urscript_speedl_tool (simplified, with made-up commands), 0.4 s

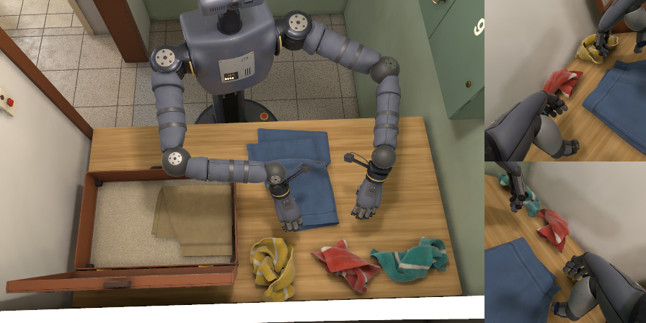R 146 1316 292, 5 100 -1, 41 -3 -91, 61, tips 15 9 124, 21 86 125, 4 85 125, -13 84 122, -28 89 109. L 376 1295 329, -1 100 0, 27 1 96, 60, tips 15 -9 124, 21 -84 125, 4 -84 125, -12 -85 121, -28 -87 109. Base. Camera 1402, -2 94 35, 100 2 0

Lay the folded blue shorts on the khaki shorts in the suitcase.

right: speedl(in_tool([0.023, 0.015, 0.017, 0.07, -0.04, 0.17]), a=5)
right: rq_move(80)
right: set_thumb([0.000, 0.000, 0.000])
right: set_index([0.000, 0.000, 0.000])
right: set_middle([0.000, 0.000, 0.000])
right: set_ring([0.000, 0.004, 0.000])
right: set_little([0.000, 0.000, 0.000])
left: speedl(in_tool([0.038, -0.032, 0.030, 0.04, 0.01, 0.58]), a=5)
left: rq_move(97)
left: set_thumb([0.000, 0.000, 0.000])
left: set_index([0.000, 0.000, 0.000])
left: set_middle([0.000, 0.000, 0.000])
left: set_ring([0.000, 0.000, 0.000])
left: set_little([0.000, 0.000, 0.000])
set_base([0.000, 0.000, 0.000])
